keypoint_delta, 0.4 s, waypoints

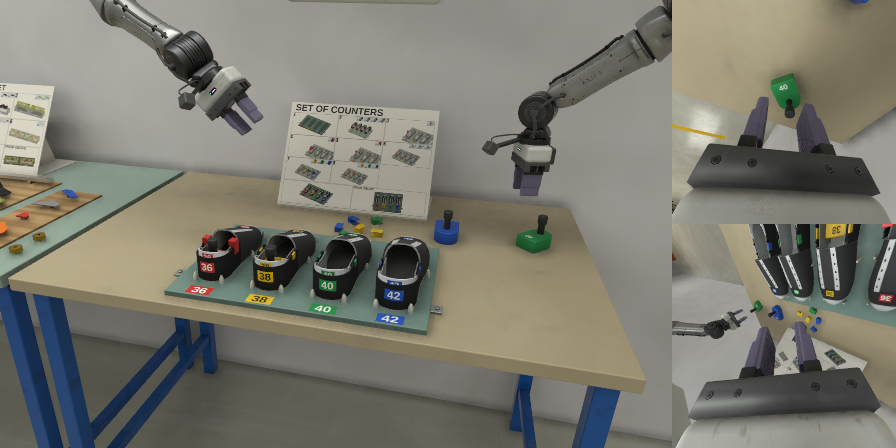R -171 229 1047, 68 71 -17, -69 70 18, 27. L 435 381 1117, 0 100 0, -1 0 100, 37. Base. Camera 538, 1 39 92, 100 -2 0

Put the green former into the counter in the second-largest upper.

R500500500 L560529521499500499501500499 B500500500
